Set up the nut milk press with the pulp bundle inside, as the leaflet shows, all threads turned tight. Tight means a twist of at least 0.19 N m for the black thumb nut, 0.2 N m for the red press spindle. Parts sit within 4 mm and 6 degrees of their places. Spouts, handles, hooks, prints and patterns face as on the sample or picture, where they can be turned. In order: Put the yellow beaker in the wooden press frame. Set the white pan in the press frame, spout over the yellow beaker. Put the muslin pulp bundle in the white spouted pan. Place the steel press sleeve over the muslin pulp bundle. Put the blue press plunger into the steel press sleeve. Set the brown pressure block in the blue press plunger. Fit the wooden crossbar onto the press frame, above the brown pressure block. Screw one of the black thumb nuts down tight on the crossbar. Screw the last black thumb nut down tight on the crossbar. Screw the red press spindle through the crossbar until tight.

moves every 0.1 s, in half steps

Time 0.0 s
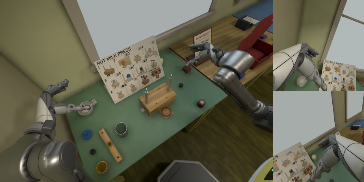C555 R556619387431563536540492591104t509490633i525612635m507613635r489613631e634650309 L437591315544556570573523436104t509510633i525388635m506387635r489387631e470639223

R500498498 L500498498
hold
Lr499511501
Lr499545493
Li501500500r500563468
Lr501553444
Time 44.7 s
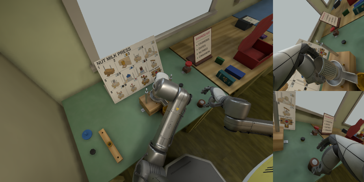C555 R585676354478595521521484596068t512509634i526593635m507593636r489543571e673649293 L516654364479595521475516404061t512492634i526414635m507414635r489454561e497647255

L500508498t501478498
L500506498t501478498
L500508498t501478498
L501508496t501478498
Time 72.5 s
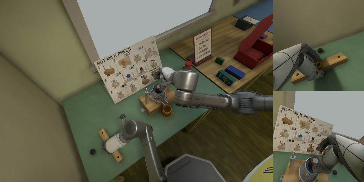C555 R516645364475596511486485598057t513514634i526587635m507587635r489544571e610642326 L444691296468594513576517563029t515473634i525428636m506428635r489453560e514656225

R526492512505486497500e538492535 L506474499498504500500t501473492
R541484519509476496500e564482554 L515452505496512499500t501475493i499513496m500512496
R554472524511468494500e576478555 L537442518495526497500t500481495i499510497m500509497
R560474527512464492500e584478548 L554442524493536494500t500479495i499511497
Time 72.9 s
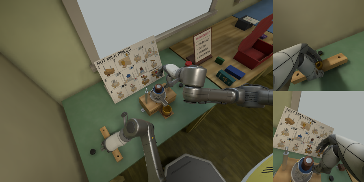C555 R523642368476596513470480593059t512513634i526588635m507588635r489544571e622639335 L448683297471595514582517555029t515474634i526429635m507429635r489453560e513656223

R561492529512464492500e594478540 L562446525495538495500t500476493i499512496m500510496
R557514530512464492500 L562450527495538495500t501473492i499513496m500512496
R553534532512464492500 L562452527495538495500t501471491i498513496m499512495
R549544531512464492500 L562454527497538495500t501471491
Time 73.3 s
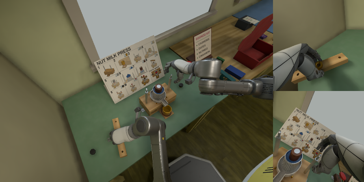C555 R535645375479597516445475580059t512513634i526588635m507588635r489544571e642635341 L461673303479596517594515529029t515474634i526429635m507429635r489453560e513656221

R543550528512464492500 L564456526497540495500t501472491e490498498
R541552527512464492500 L564454526497540495500t501472491e485498501
R539554527512466490500 L562454527499538496500t501472491m500512496e486498507
R539556527510466490500 L561456531501538496500t501472491
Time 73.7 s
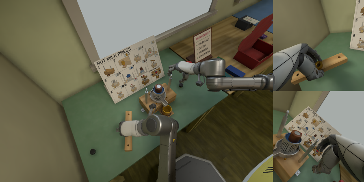C555 R544655381481596519425473561059t512513634i526588635m507588635r489544571e659628344 L475663309487597520599513501029t515474634i526429635m506429635r489453560e511655220

R537554526510464490500 L558456533501540496500t501472491
R537552526510464490500 L558454535501540496500t501472491
R539552529510464490500 L558454537503540497500t501472491e482496529
R543548530508464490500 L555456540503538497500t500472491e479496532
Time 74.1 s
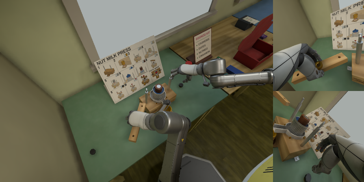C555 R552667387483596522410476537059t512513634i526588635m507588635r489544571e669620348 L488654317495597523595511472029t515474634i526429635m507429635r489453560e508655225

R549540531508466490500 L552456542505540497500t500472491e480494537
R544536526508474491500 L550456545505540497500t500472491e481494541
R530536514503486497500 L549456547505540497500t500472491e480492545
R511532504 L545456550507538497500t500472491e478488546
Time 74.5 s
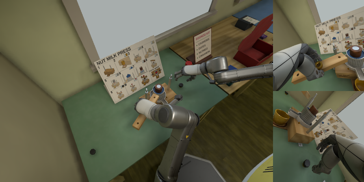C555 R560676393484596524404480518059t512513634i526588635m507588635r489544571e674611353 L499646327503597525584511447029t515474634i526429635m507429635r489453560e504654233

R504520501500500500500 L541458556509538498500t500472491e476486548
R498506498 L539460559509538498500t500472491e475486550
L536462561509538498500t500472491e473484550
L535462567509534498500t500472491
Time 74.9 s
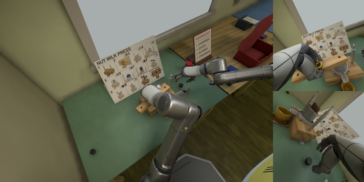C555 R561679393484596524404480518059t512513634i526588635m507588635r489544571e673612352 L508638340512595528566513426029t515474634i526429635m507429635r489453560e499651243

L533462576509526498500t500472491
L530464582507518497500t500472491
L526472581t500472491e498472577
L520486568t500472491e481470561
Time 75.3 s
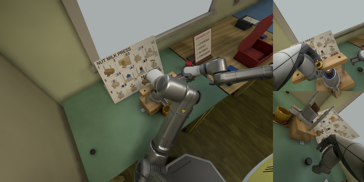C555 R561679393484596524404480518059t512513634i526588635m507588635r489544571e673612352 L515631357517594529555515418029t515474634i526429635m507429635r489453560e498645259

L511508545t500472491e475478530
R499498496 L503518523t500472491e484492507
L499512506t500472491
L498506498t500472491
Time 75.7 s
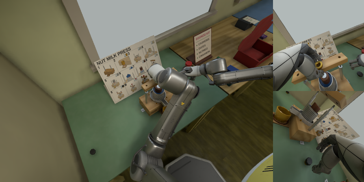C555 R561679393484596524404480518059t512513634i526588635m507588635r489544571e674612352 L517633364517594529555516418029t515474634i526429635m507429635r489453560e495643262

L498500498t500472491
L498498498502500500500t500472491
L498498498t500472491
Lt499472491
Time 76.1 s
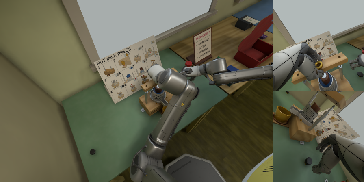C555 R561679393484596524404480518059t512513634i526588635m507588635r489544571e674612352 L517634364517594530555516418029t515474634i526429635m507429635r489453560e495643262

Lt499472491i499513496
Lt499472491
R499496496 L497498495t499472491
R497496495 L495498495t499472491
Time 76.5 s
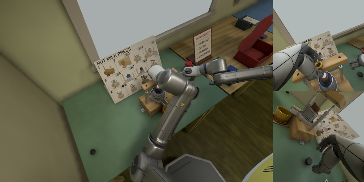C555 R561679393484596524404480518059t512513634i526588635m507588635r489544571e674612352 L516634364517594530555516418029t515474634i527429635m507429635r489453560e495643261

Lt499472491
Lt499472491
Lt499472491
Lt499472491
L500498498496498499500t499472491
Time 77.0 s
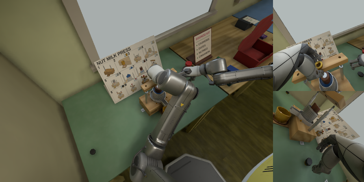C555 R560678393484596524404480518059t512513634i526588635m507588635r489544571e673612352 L516634364517594530555516418029t515474634i527429635m507429635r489453560e494643261

L502500498492496500500t499472491
L502502498t499472491
L502506498t499472491
L500510498t499472491
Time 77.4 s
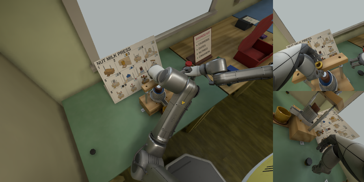C555 R560678393484596524404480518059t512513634i526588635m507588635r489544571e673612352 L517635364516595527556513419029t515474634i527429635m507429635r489453560e495643263

L499510496t499472491
L499510496t499472491
L498510498t499472491
L498510498t499472491
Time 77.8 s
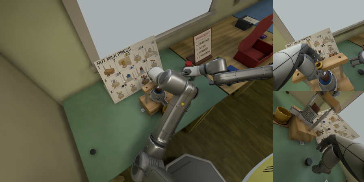C555 R560678393484596524404480518059t512513634i526588635m507588635r489544571e673612352 L516638364516595527556513419029t515474634i527429635m507429635r489453560e496644262

L499508496t499472491
L499508496t499472491
L499510496t499472491
L498510498t499472491
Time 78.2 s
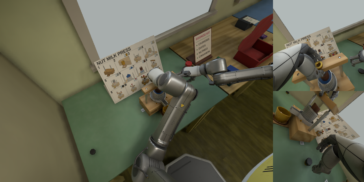C555 R560678393484596524404480518059t512513634i526588635m507588635r489544571e673612352 L516641364516595527556513419029t515474634i527429635m507429635r489453560e496644260

L498510498t499472491
L500510498t499472491
L501510496t499472491
L499508496t499472491
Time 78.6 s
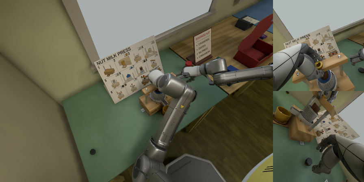C555 R560678393484596524404480518059t512513634i526588635m507588635r489544571e673612352 L517643364516595527556514419029t515474634i527429635m507429635r489453560e497645259

Lt499472491
L498498498t499472491
Lt499472491
Lt499472491
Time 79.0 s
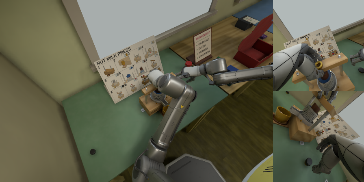C555 R560678393484596524404480518059t512513634i526588635m507588635r489544571e673612352 L516643364516595527556513419029t515474634i527429635m507429635r489453560e496645259

Lt499472491
Lt499472491
Lt500472491
Rt500501500i500499500m499499500 Lt499476493i498511497m499511496
R498504498491500494500t501505500i500495500m499496500 Lt499490498i499504499m500505499
R498512500482500488500m500495500 L499500496t500501500i500499500m501500500
R495516503477500485500t501505500i500495500m500495500 L498502498m500499500
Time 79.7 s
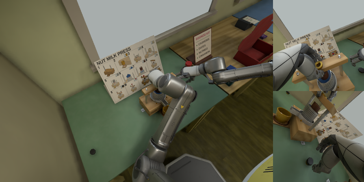C555 R560680393488598518403485519052t513517634i526584635m507585635r489544571e671608356 L516643364516595527556514419031t514475634i526428635m507428636r489453560e497645259

R498518502475500482500t501504500i500495500m500495500
R498520502477500483500t501504500i500495500m500495500 Lt500500499i500499500m499499500
R498522500482500488500t501503500i500495500m500495500 L499498496t500502500i500498500m500498500
R498526500489500494500t501503500i500495500m500495500 L501486496t499505500i500492500m500493500r500501502
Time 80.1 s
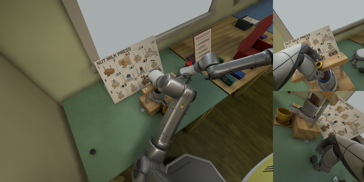C555 R560685393499600502402498520041t514522634i526579635m507578635r489544571e663600364 L516643364516595527556513419034t514477634i527426635m507426636r489453560e497645258

R500526498t501504500i500495500m500495500 L501468496t499508500i499490500m500490500r500503506
R501520496i500495500m500495500 L500458498t499505500r500503507
R501510496t501504500i500495500m500495500 L500456498r500502507
Rt501504500i500495500m500495500 L500468498r500501505
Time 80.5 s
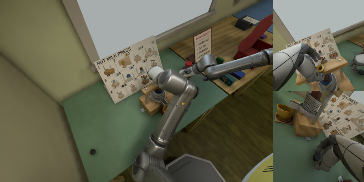C555 R561690393500600500402500520031t514526634i526572635m507572635r489544571e661601364 L516636364516595527556514419050t513483634i526417636m507417636r489456568e496643262

Ri500495500m500495500 L498482498t500499500
Rt501504500i500495500m500495500 Lr500500502
Rt500499500i500495500m500498500
Rt500503499i499498499m500499499
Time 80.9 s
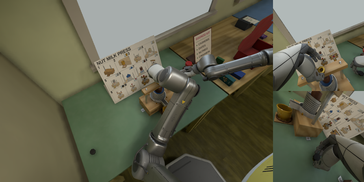C555 R560690393500600500402500520025t515527634i526567636m507568636r489544571e661601364 L516634364516595527556514419050t513482634i526416636m507416636r489457571e496643264

Rt501513497i499496498m500495498r500500498
Rt502522494i498493497m500492496r500500497
Rt501517496i499493498m500493497r500500497
Rt501516496i499491498m500492497r500500497
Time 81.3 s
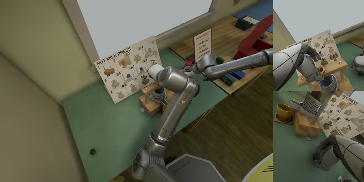C555 R560690393500600500402500520022t515529634i526568635m507567635r489544569e661601364 L516634364516595527556513419050t513482634i526416636m507416636r489457571e496643264

Rt501516496r500500497
Rt501517496m499492497r500500497
Rt501517496i498491497r500500497
Rt501518495r500501497 L499498496t500501500i500499500m500499500
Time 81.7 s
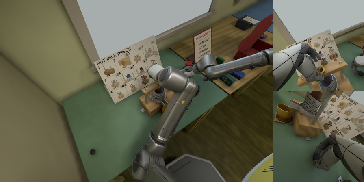C555 R560690393500600500402500520022t515529634i526567636m507567635r489544565e661601364 L516634364516595527556514419050t513482634i526416636m507416636r489457571e496643264

R499482496t501518495m500491497r500501497 L486502487498496500500t499504500i500495500m500495500
R499458496500498500500t501519495r500501497 L471506473496492501500
R500430490500494500500t501519495i498490497r500501498 L450506457496486501500
R500408480500488498500t501520494m499491496 L434504443495480503500t500502500e476506460
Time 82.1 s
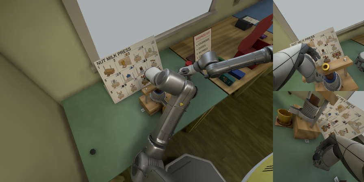C555 R560682392499600500402500518022t515529634i526567635m507567635r489545561e663596365 L511635359514596526561512422058t513486634i526412636m507412636r489457571e495644260

R498394471500486498500t502521494m499490496r500502499 L422504432495476503500e471504455
R495390466500486500500t502522493i498489496m500490495 L417500429495476505500
R487390465498484500500t502522493 L415502429495476505500
R481390465498484500500t501522493e491418523 L415506429495476505500
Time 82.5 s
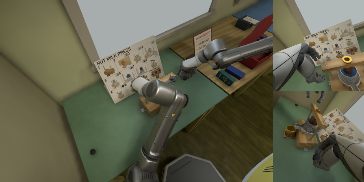C555 R559660386500600501400500508021t515529634i526567635m507567635r489547560e667581369 L493636345507597524573511433059t512487634i526412636m507411636r489457571e490645249

R467392464498484500500t501522493m499490496 L416516431495474505500
R454396466500484500500t501522493 L418522432495474505500e478502438
R437406468500484500500t501522493 L419530430495474505500e482502433
R424418472498484500500t501521493 L419534430497474505500e486502430
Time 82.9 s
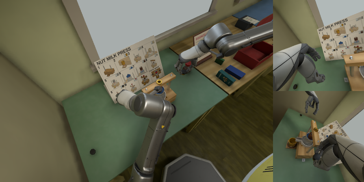C555 R550639380499600501400499497021t515530634i526567635m506567635r489547560e661568373 L476641331500598522584512447059t512487634i526412636m507411636r489457571e485646235

R418438472498486500500t501521493 L422540432497474505500
R421454477500488500500t501521493 L424544435497476505500
R443484482500492500500t501521494 L426546435498476508500
R470512489t501521494 L428546436498474508500e502496435
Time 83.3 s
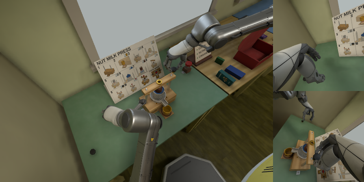C555 R535630375500600500401500488021t515530634i526567635m506567635r489547560e647564377 L459650317493598520592514463059t512487634i526412636m507411636r489457571e486647220

R489520494t501521494 L430546436499474506500
R500512498t501521494 L427548438499474506500
R502504498t501522494 L427550438500474508500
Rt501522493 L427548438500476508500e508496455
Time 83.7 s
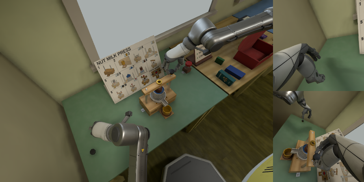C555 R533633375500600500401500488021t515530634i526567635m506567635r489547560e645566377 L443660304485597517596518480059t512487634i526412636m507411636r489457571e488646207

Rt501522493 L427548438500476508500e504494460
Rt501522493 L427546438503476507500e505496468
Rt500522493 L434544443503478507500e507498475
Rt500521493 L443540451503482507500e506496483
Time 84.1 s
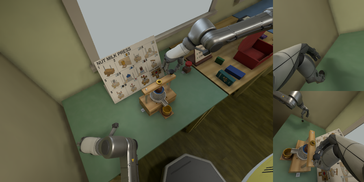C555 R533633375500600500401500488021t515530634i526567635m506567635r489547560e645566377 L427671291478597515597522497059t512487634i526412636m507411636r489457571e489645199

Rt500521493 L462536467501488504500e504498491
Rt500521493 L479536481
Rt500522494 L493526492
Rt500521494 L500512498
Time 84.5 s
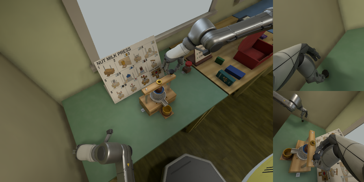C555 R533633375500600500401500488021t515530634i526567635m506567635r489547560e645566377 L421678286476596514597524502059t512487634i526412636m507411636r489457571e490645197

Rt500521494 L502504498
Rt500522493
Rt500522493
Rt500522493
Rt500522493
Rt500522493
R504498499t500522493 L504496501
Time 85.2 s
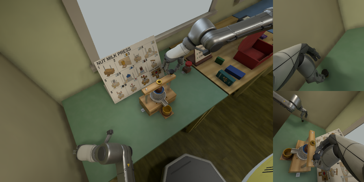C555 R533633375500600500401500488021t515530634i526567635m506567635r489547560e645566377 L421679286476596514597524502059t512487634i526412636m507411636r489457571e490645197

R506500499t499521493 L505496503
Rt499521493
Rt499521493
Rt499521494
Rt499521494
Rt499521494
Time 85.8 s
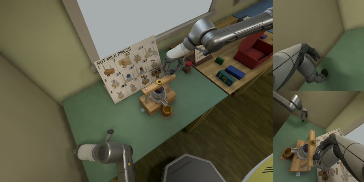C555 R533633375500600500401500488022t515529634i526567635m506567635r489547560e645566377 L421679287476596514597524502059t512487634i526412636m507411636r489457571e490645197

R502500500t499522493
R504502501t499522493
R504506499t499522493
R502508498t499522493
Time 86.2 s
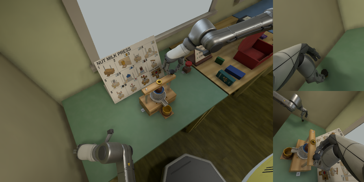C555 R534634375500600500401500488021t515529634i526567635m506567635r489547560e645567377 L421679287476596514597524502059t512487634i526412636m507411636r489457571e490645197

R502510498t499522493
R502510498t499522493
R503510497t499521493
R502498498t499521494
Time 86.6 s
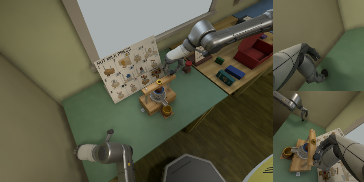C555 R534636375500600500401500488021t515529634i526567635m506567635r489547560e645568377 L421679286476596514597524502059t512487634i526412636m507411636r489457571e490645197

Rt498522494
Rt498522494
Rt498522493m500491496
Rt498522493
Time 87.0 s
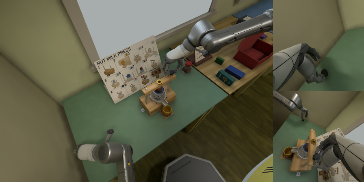C555 R534635375500600500401500488022t515529634i526567635m507567635r489547560e645568377 L421679287476596514597524502059t512487634i526412636m507411636r489457571e490645197

Rt498522493
R502498498t498522493
R502494498t498522493
R501492496t498522493
